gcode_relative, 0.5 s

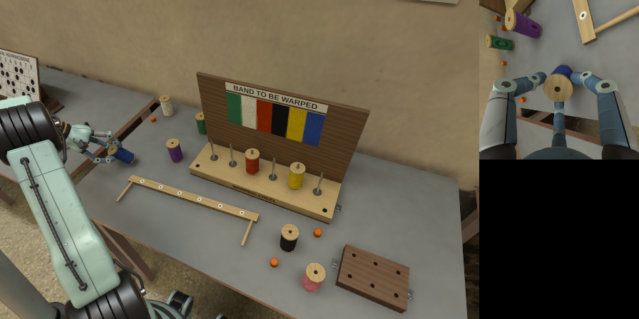R 357 407 86, 44 -49 -75, -48 57 -66, 43, tips 0 -31 146, 24 15 148, -25 15 148. Base. Camera -34 -297 753, 59 31 -75, 42 -90 -4

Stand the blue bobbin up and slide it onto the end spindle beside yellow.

G91 G1 X17.9 Y-15.9 Z0.3 A10.0 B10.6 C-7.8 S28.2
